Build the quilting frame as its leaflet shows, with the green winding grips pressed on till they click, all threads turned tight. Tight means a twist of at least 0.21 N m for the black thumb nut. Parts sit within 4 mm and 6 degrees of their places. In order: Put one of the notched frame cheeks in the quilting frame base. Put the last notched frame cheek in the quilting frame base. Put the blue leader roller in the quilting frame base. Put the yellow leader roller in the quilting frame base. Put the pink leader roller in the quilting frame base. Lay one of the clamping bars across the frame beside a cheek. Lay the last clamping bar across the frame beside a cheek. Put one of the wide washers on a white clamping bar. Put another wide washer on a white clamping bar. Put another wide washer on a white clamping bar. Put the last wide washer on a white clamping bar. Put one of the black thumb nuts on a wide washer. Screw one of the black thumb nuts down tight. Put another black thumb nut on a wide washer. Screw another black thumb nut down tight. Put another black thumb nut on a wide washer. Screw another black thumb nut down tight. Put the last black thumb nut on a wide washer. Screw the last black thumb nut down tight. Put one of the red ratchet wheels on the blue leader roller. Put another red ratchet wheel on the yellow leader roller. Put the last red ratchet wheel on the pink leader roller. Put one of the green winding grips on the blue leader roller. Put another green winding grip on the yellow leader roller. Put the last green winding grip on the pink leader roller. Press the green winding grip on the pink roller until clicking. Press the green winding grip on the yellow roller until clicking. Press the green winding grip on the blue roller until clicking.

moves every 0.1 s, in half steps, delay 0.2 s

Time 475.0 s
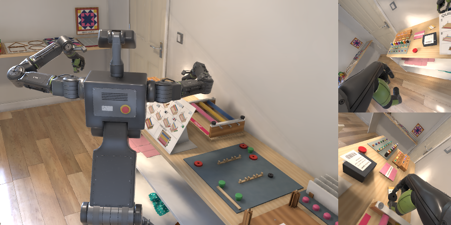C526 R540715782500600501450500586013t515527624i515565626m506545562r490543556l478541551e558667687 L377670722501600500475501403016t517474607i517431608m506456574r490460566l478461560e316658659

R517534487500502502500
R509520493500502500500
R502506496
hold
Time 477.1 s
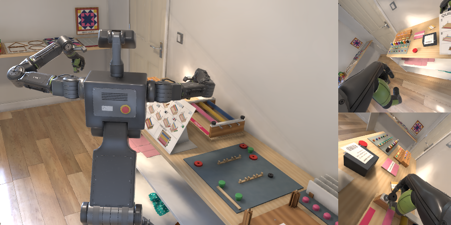C526 R543725779500600500452500588013t515527624i515565626m506545562r490543556l478541551e560671684 L377670722501600500475501403016t517474607i517431608m506456574r490460566l478461560e316658659

hold
hold
hold
R500498498
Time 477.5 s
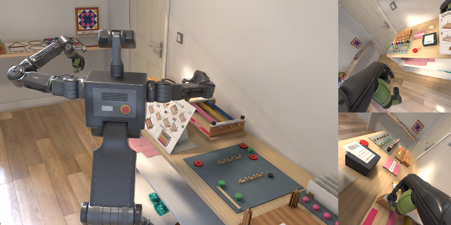C526 R542728778500600500452500588013t515527624i515565626m506545562r490543556l478541551e560672683 L377670722501600500475501403016t517474607i517431608m506456574r490460566l478461560e316658659

R500502500
R500504502
R500506502
R500506500
R500506498
R498496498
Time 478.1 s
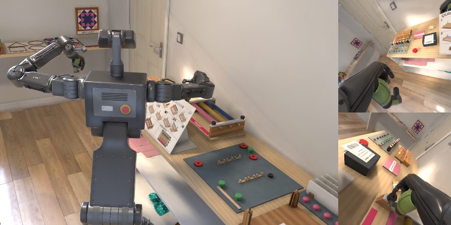C526 R543729779500600500452500588013t515527624i515565626m506545562r490543556l478541551e559673684 L377670722501600500475501403016t517474607i517431608m506456574r490460566l478461560e316658659

R500492500
hold
hold
Rt498511498
